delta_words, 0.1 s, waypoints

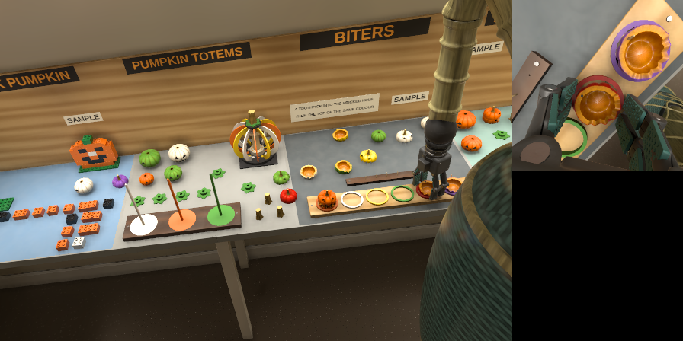R 438 1014 974, 1 100 0, 44 0 -90, 66. Base. Camera 1054, -8 67 74, 99 12 0

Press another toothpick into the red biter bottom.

R right 1 up 1 tipaway 0 B500500499
